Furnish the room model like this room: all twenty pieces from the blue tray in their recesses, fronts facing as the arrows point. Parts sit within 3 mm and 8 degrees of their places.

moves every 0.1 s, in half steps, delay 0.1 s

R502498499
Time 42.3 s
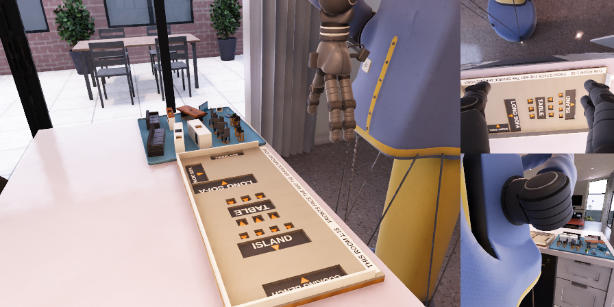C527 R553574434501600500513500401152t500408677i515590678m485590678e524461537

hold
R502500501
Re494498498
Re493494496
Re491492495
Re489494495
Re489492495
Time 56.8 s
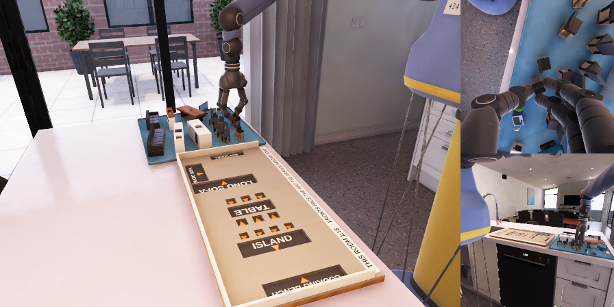C527 R500619569498600497415497447006t500484675i515518678m485506676e568491645

hold
R504492498
R504474500
R502452498
R504426494
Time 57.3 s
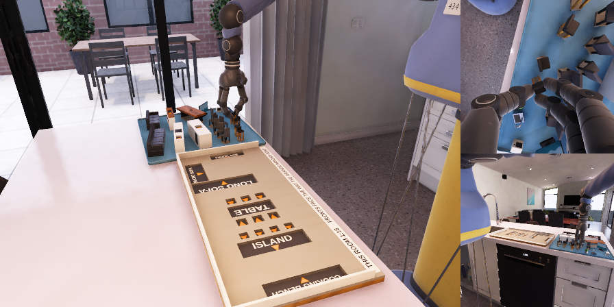C527 R500616569498600497415497447005t500484675i515518678m485506676e569491645

R504410484500496500500
R507426454500482498500e486476488
R508450422498468498500e461474467
R506472404498462498500e447474453
R506484400498462498500e445480451
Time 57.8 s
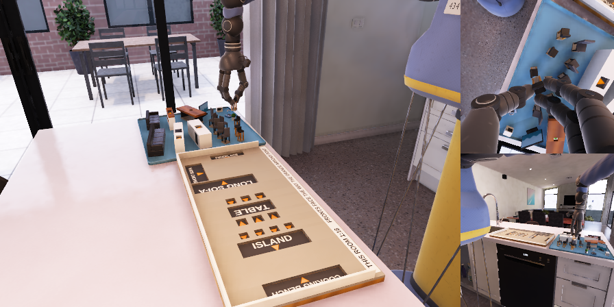C527 R500599558499600496424496435005t500484675i515518678m485505676e567485643

R510492400498462498500t500504499i500491497e443484445
R512496402496462500500e447488445
R512496402496462500500e447490441
R512496400496462498500e444488435
R510498400496462498500e446488433
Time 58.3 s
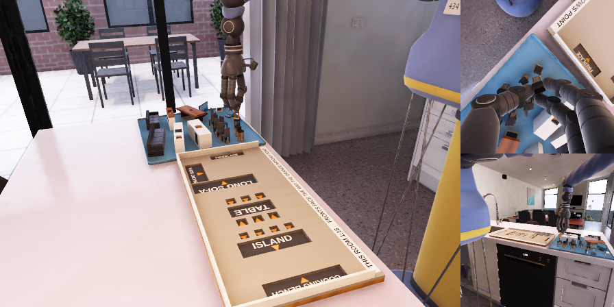C527 R502598531502600494452495412005t500484676i515518678m485505676e551480628

R508498398496460498500
R510496400498462498500
R510496400498462498500
R510496400496462498500e452492417
R510498400496462496500e454490413
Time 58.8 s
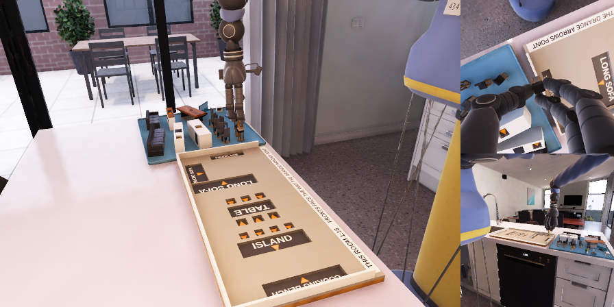C527 R504598504506600493487494401005t500484676i515518678m485505676e536476607

R510496400498462498500e456492411
R510496400498462498500e460494411
R510496398498462498500e462496405
R510496398498462496500e466496403
R510496398498462496500e470496401
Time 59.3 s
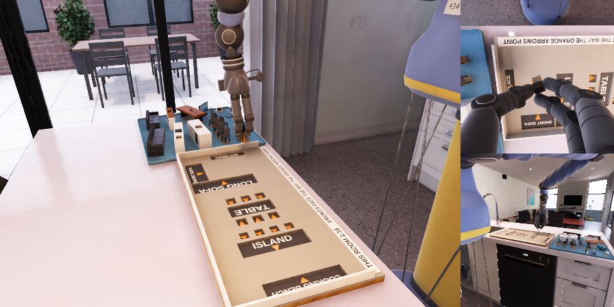C527 R506598477511599495522492403005t500484676i515518678m485505676e524473581

R510498402498464498500e474500397
R510498400498462498500e477496395
R512498400500462498500e481496390
R510498400500462498500e487494386
R510496400500462498500
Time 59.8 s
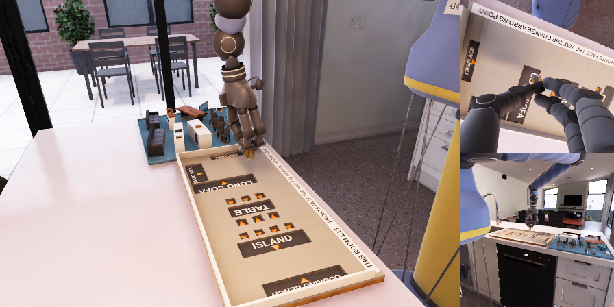C527 R508598450516599499555490417005t500484676i515518678m485505676e517471552

R510496400500462498500
R512496400500462498500
R512498398500462498500e509494378
R510500400500464498500
R510504400500464498500
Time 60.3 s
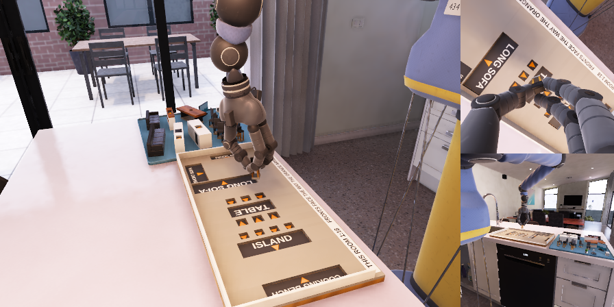C527 R509598423518598505580489441005t500484676i515518678m485505676e517469519

R512512402502462498500
R510526408502462500500
R510538416500464500500e533522381
R507548442500470500500
R505550462500474500500
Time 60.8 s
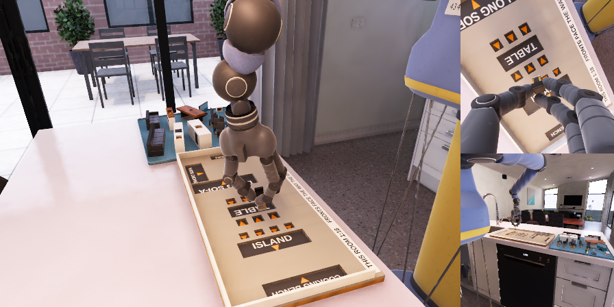C527 R511605399517598513595487472005t500484676i515518678m485505676e524471486

R504544482500482500500
R504532494500490500500
R502514500500496502500
R502504502500498502500
R502498500
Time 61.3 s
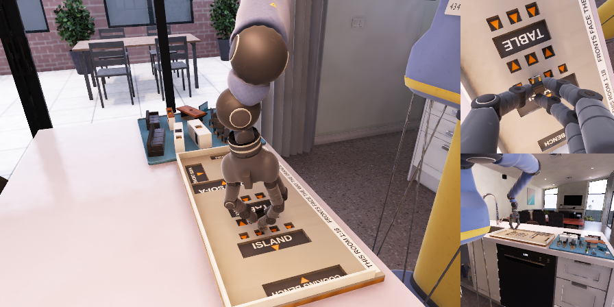C527 R511614395516598515598487483005t500484676i515518678m485505676e527477475

hold
hold
R500500498498500502500
R498504498496498504500
R498506498496498504500
R500504498
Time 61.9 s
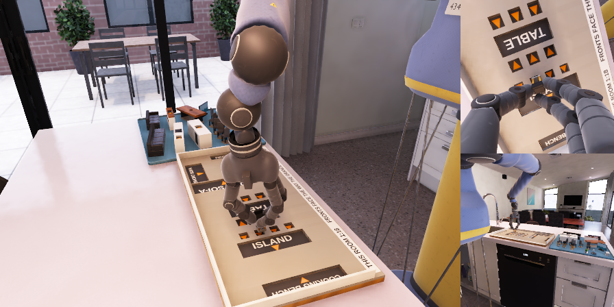C527 R511615395514598514598488484005t500484676i515518678m485505676e527477476

R502502498
R502502498
R502502496
R500502494
R502502500494500504500
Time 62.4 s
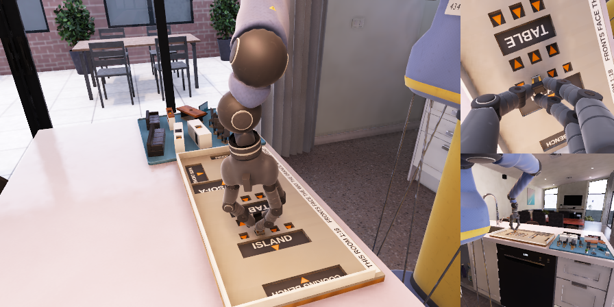C527 R510616395514598513598488485005t500484676i515518678m485505676e527478476

R506502506486500508500
R508500512482500510500
R508500512482500508500
R506500506488500506500
R504500498496500502500
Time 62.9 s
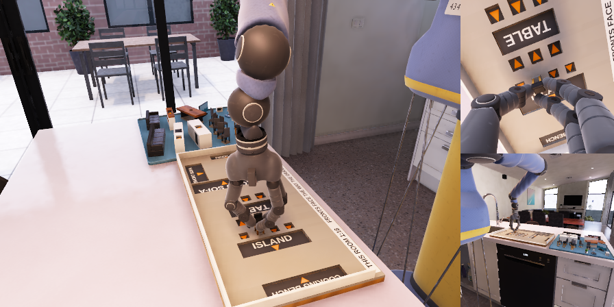C527 R511617396507600502599493486005t500483676i515518678m485505676e522477488

hold
hold
R502498500t500503499i500493498
Rt500501500i500498499
Rt500499500i500501500m500501500
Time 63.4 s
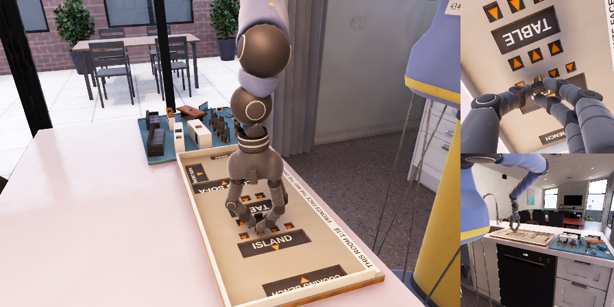C527 R511617396506600501599494486005t500483676i515517678m485505676e522477490

Rt500498500i500502500m500503500
Rt500496500i500503500m500504500
R504498498t500496500i500504500m500505500
Ri500503500m500503500
Rt500499500i500500499m500509501
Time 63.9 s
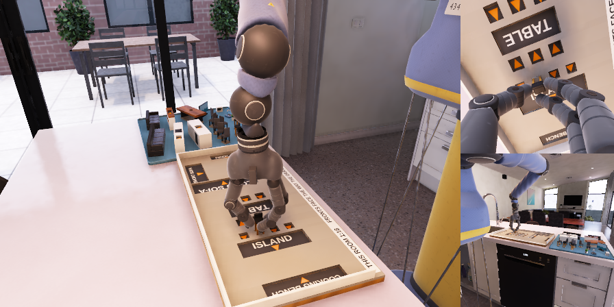C527 R511618396506600501599494486013t500480676i515521678m485509676e522477490

R502494500i500498500m500509502
R502478502m500509502
R502458510500502500500
R503446536500504500500e495462540
R500444566500506502500t500498500i500502500m500503500e490456568
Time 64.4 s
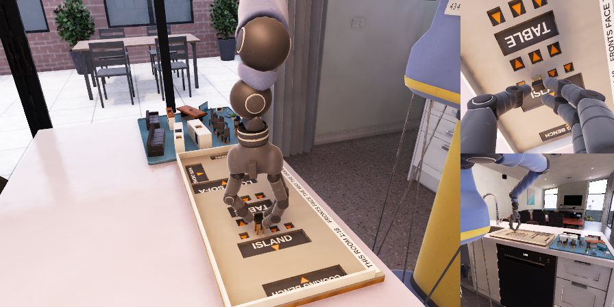C527 R511613397506600500599494485019t500478676i515520678m485519678e521475492

R498454590500508502500e486464588
R498472602500508500500m500502500e484480596
R499488606500508498500e486490598
R497494606500510500500e490492598
R499498606502510500500e494494596
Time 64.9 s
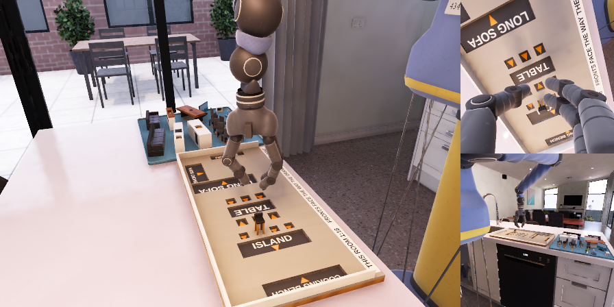C527 R510604421505600499598495479023t500477676i515522678m485522678e518465517

R499498606502508500500
R498498606500508500500
R499496608500508500500e504498602
R499496610502508500500e510494598
R499498606502508500500e512500596
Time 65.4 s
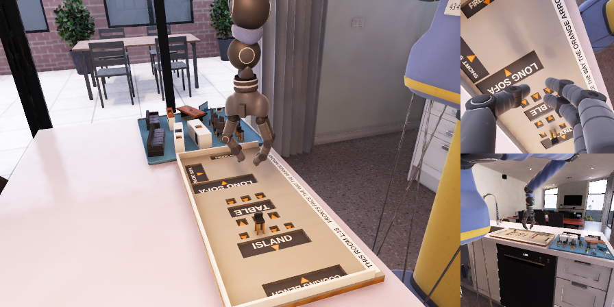C527 R509604450504600498595495471023t500477676i515522678m485522678e518463545

R499500606502508500500e516504600
R498496604500508500500e522498601
R499496606500508500500
R499498606502510502500
R499498608502510502500e532508597
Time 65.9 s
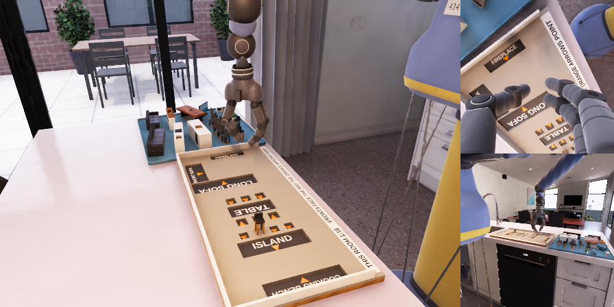C527 R508604480504600497593495463023t500477676i515522678m485522678e524462573

R499496608502508500500e538504597
R499498608500508500500e542508595
R499500606500508502500e546518599
R498502604502508502500e549548609
R500506600502508500500e551580611
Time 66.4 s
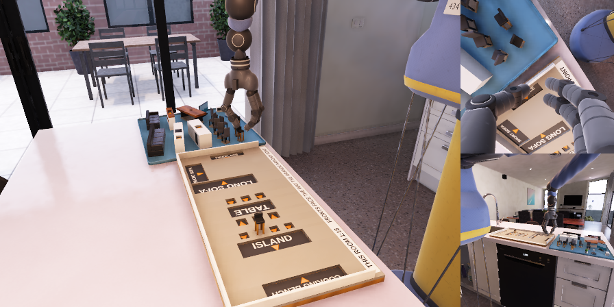C527 R507604509502600497590497456023t500477676i515522678m485522678e535464601

R500512586502508500500
R500518568502506500500
R501520540
R502520518502502502500
R502512506
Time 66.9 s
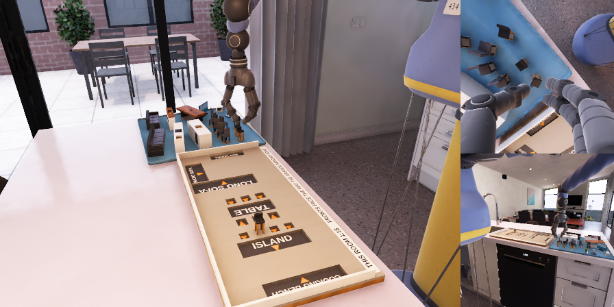C527 R507608530502600497587497451023t500477676i515522678m485522678e545477621

hold
R502496500500500500500
hold
R502498498
R502504494
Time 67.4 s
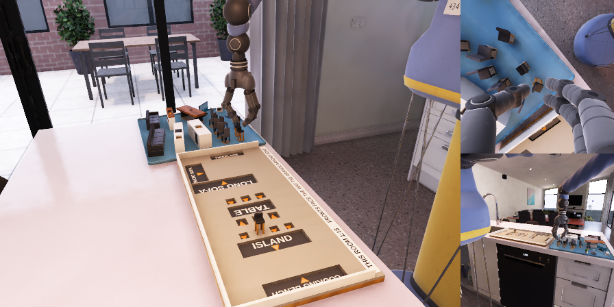C527 R507610532502600498587497450023t500477676i515522678m485522678e546478622

R502514492500502500500
R504526494e496530502
R504534498e498546508
R504532500
R502522500
